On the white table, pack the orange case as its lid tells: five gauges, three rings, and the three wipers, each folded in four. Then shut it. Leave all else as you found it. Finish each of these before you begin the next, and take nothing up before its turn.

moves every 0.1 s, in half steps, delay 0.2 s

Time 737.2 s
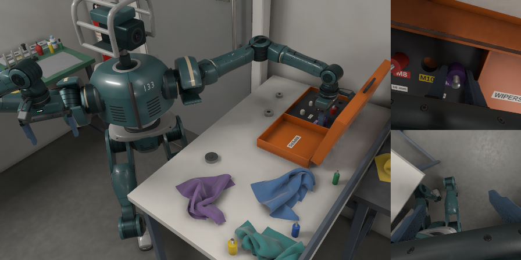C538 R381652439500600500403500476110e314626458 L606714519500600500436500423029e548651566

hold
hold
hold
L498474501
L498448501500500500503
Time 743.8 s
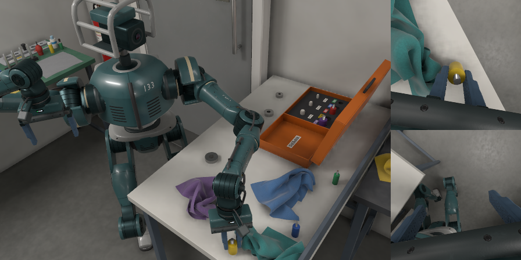C538 R381652439500600500403500476110e314626458 L507713385502599484401500487026e526669466

L513412523502494499500
L525428548500488500500
L539456570500482500500e559488547
L546480582500478500500e568498563
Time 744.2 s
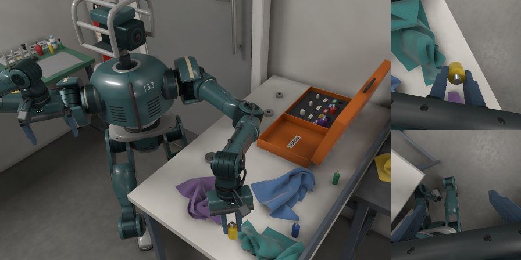C538 R381652439500600500403500476110e314626458 L508694387503599485401501485026e526661465

L550492589501476502500
L551496591501476502500
L551494591503476501500e558492578
L549496592503476501500e549486583
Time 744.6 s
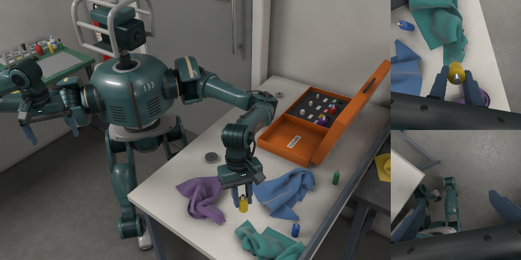C538 R381652439500600500403500476110e314626458 L517688404505599485405500470026e540660478

L548496590503476501500e545496585
L550496589502476499500e538500587
L550494589500476500500
L548494590501476502500
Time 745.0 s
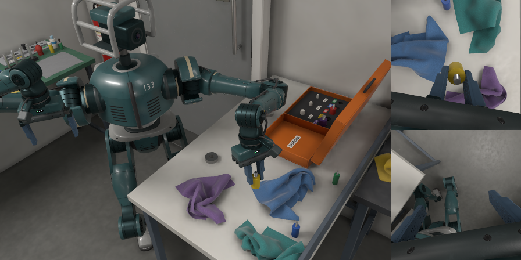C538 R381652439500600500403500476110e314626458 L528686424507599486411500454026e551659496

L548494590503476501500
L550494589502476499500
L549494587500476500500
L547494588501478502500
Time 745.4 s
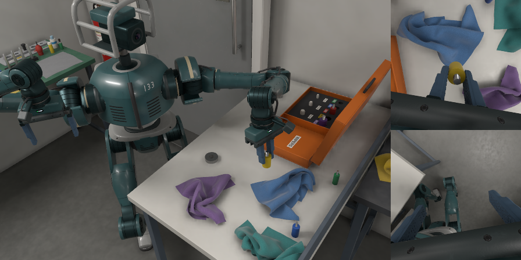C538 R381652439500600500403500476110e314626458 L539685444509599488421500438026e557659516

L552494588503476501500
L556496583502476499500
L560498578500474500500
L564500576500474500500
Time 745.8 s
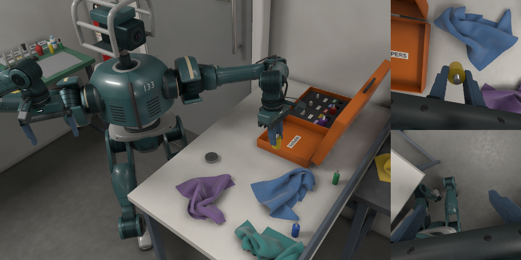C538 R381652439500600500403500476110e314626458 L550684463511599490434500425026e558658537

L568502576500472500500
L569502574502472499500
L569502574502472499500
L569502574500474500500
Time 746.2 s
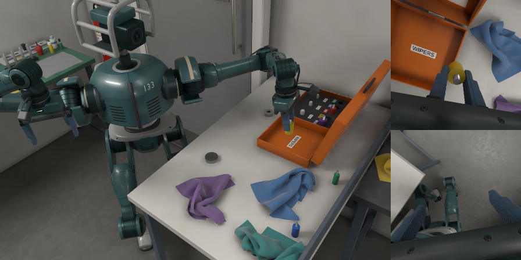C538 R381652439500600500403500476110e314626458 L564684480513599492450500413026e553657555

L570502575500474500500
L567504575502472499500e479500537
L567504575501472497500e483502528
L569502574499474498500e484496525
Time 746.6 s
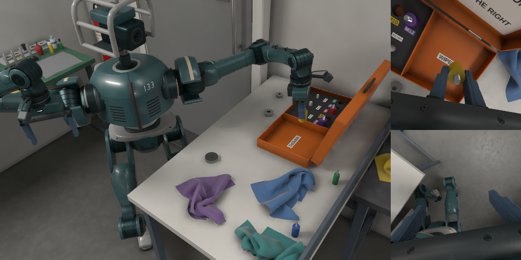C538 R381652439500600500403500476110e314626458 L579685497513599495469500405026e548655566

L569500574500474500500e486486520
L567502575502472499500e491488512
L566502573501472497500
L567508570499474498500
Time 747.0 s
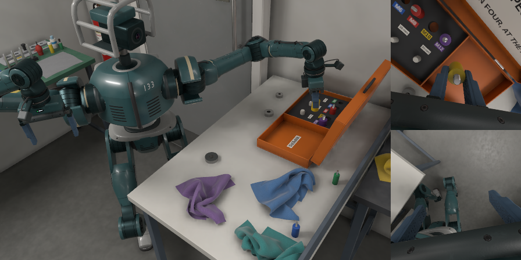C538 R381652439500600500403500476110e314626458 L595685513514599498489500401026e544654572

L560534549500480500500
L549558525502486499500
L531558506
L514542497
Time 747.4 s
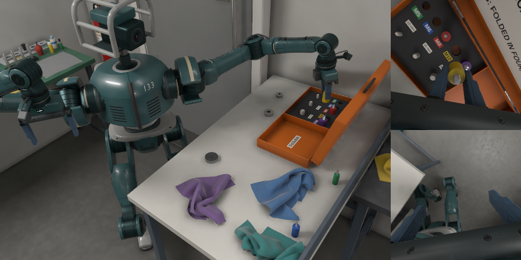C538 R381652440500600500403500476110e314626458 L609689528514599501508500400026e544653572

L503522494
hold
hold
hold
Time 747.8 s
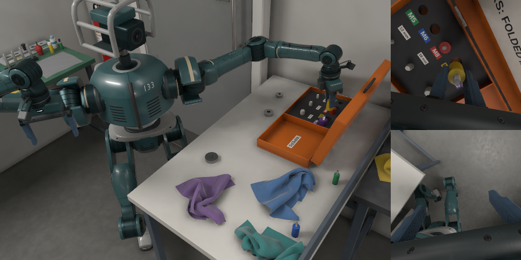C538 R381652439500600500403500476110e314626458 L613699528515599502511501401026e545654571

hold
L500500500
L500504500
L500510500
L500512500
L500510500
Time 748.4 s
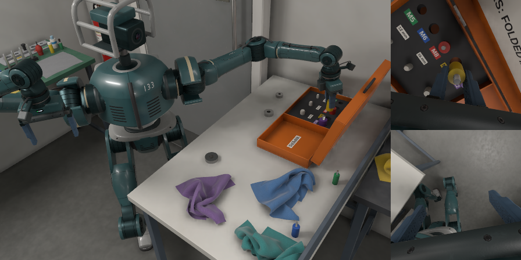C538 R381652439500600500403500476110e314626458 L613699528515599502511501401026e545654571

L500510500
L499510498
L499510498498500501500
L498510501
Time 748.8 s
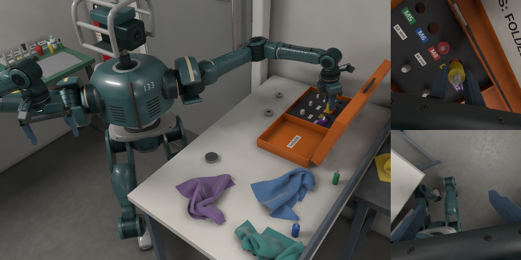C538 R381652439500600500403500476110e314626458 L613702528515599502511501401026e545654571

L498512501
L500512500
L502510499
L500510500
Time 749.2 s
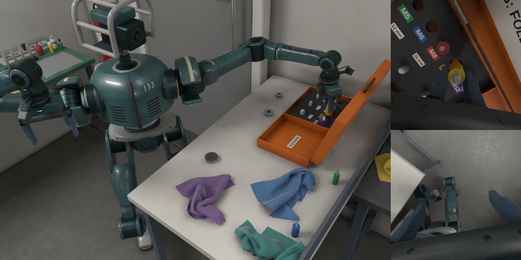C538 R381652439500600500403500476110e314626458 L613704528514599501511500401026e544655571

L499510498
L500510500
L500510500
L500510500
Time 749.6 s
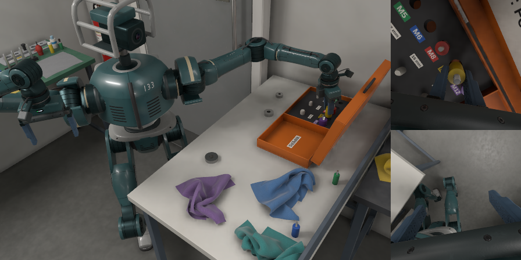C538 R381652439500600500403500476110e314626458 L613707528514599501511500401026e545655571

L500510500
L500510500
L500512500
L500512500
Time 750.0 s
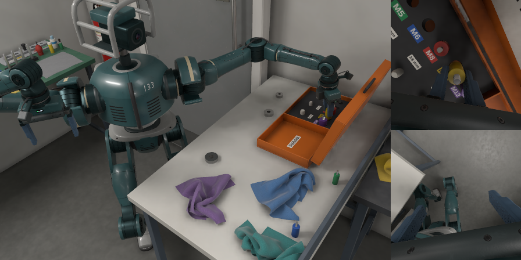C538 R381652439500600500403500476110e314626458 L613709528514599502511500401026e545655571

L500510500
L500510500
L500510500
L500510500
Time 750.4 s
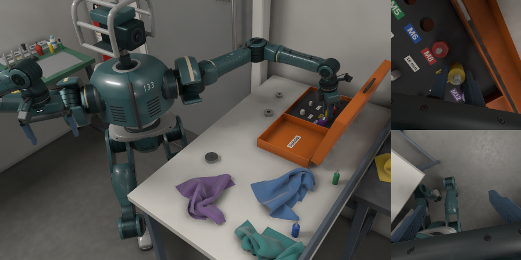C538 R381652439500600500403500476110e314626458 L613711528514599502511500401026e545655571

L499510498
L500510500
L500508500
L500500500
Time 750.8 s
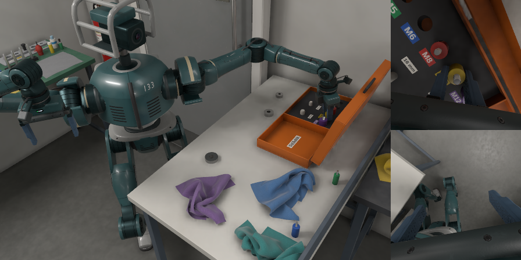C538 R381652439500600500403500476110e314626458 L613714528514599502511500401026e545655571

hold
hold
hold
hold
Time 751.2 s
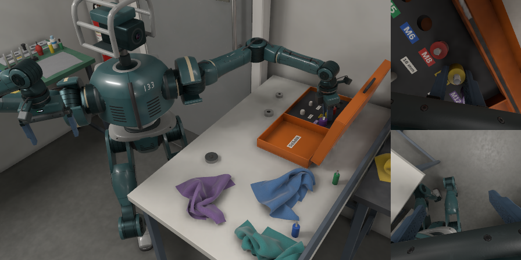C538 R381652439500600500403500476110e314626458 L613714527514599502511500401026e545655571

hold
L500500500500500500511
hold
hold
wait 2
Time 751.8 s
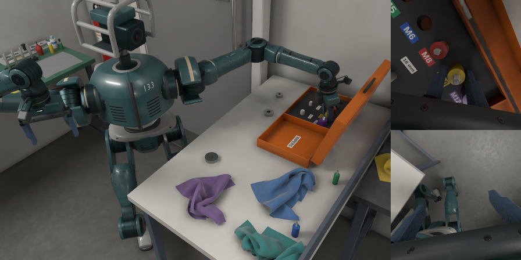C538 R381652439500600500403500476110e314626458 L613714527514599502511500401036e545655571

hold
L498476501
L497448502
L494424501
L491414496500502500500
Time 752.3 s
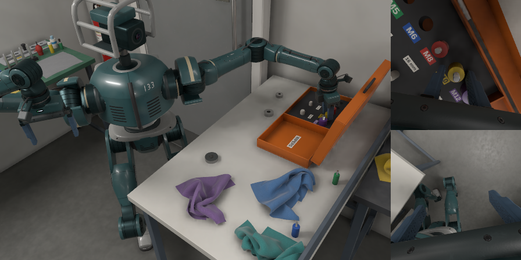C538 R381652439500600500403500476110e314626458 L613710528514599501511500401037e544655571

L475424480499508498500
L457442460499516498500
L444464442501522497500
L437482432501526497500
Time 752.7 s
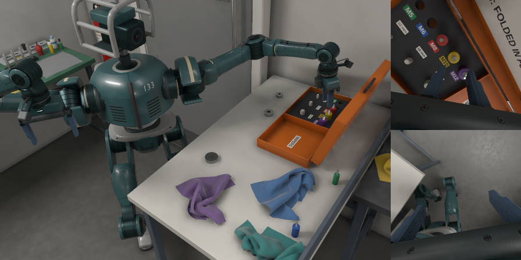C538 R381652439500600500403500476110e314626458 L609693525515599500507499400037e544653572

L433492430498526497500e502508499
L431492431498526497500e507510492
L433492430499526498500
L433492430499526498500
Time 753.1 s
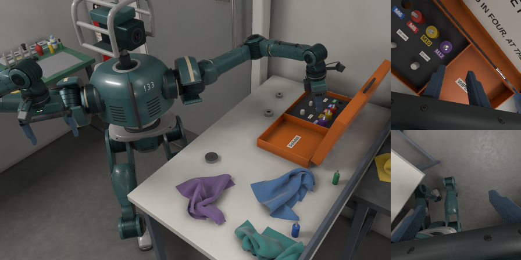C538 R381652439500600500403500476110e314626458 L595689510518598497488499401037e543653573

L432492428499528498500
L433492430499526498500
L434492432499526498500
L433492430498526497500
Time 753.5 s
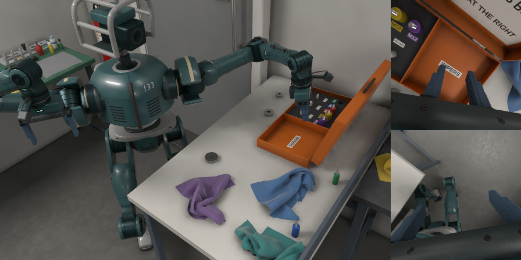C538 R381652439500600500403500476110e314626458 L580687495519598493468499405037e546654568

L433492430498526497500
L433492430499526498500
L436492428499526498500
L442494425498526497500
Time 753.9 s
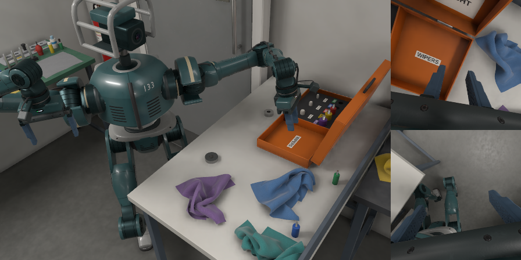C538 R381652439500600500403500476110e314626458 L565685479520597488450500414037e551655559

L455500415496524498500
L471504408496520498500
L485510405496516498500
L494512404496514498500e505512415
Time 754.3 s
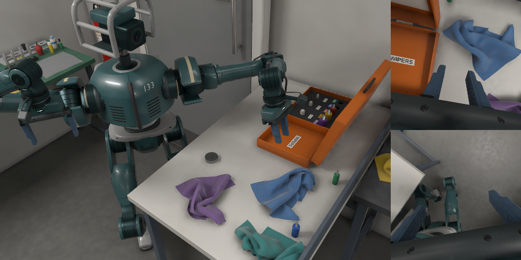C538 R381652439500600500403500476110e314626458 L553684462520597483435500424037e557658542

L498514402496514498500e500506415
L499512402496514498500
L499512402496516498500
L498512402496516498500
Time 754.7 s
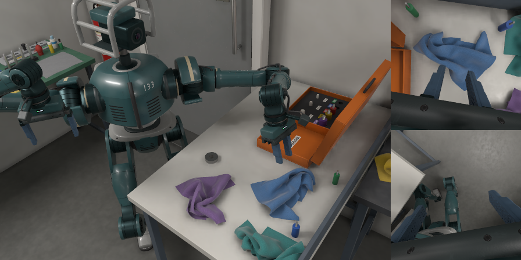C538 R381652439500600500403500476110e314626458 L552687440519596479427500432037e558661523

L498512402495514496500
L499510402495514496500
L499512402495514496500
L501512408495514496500
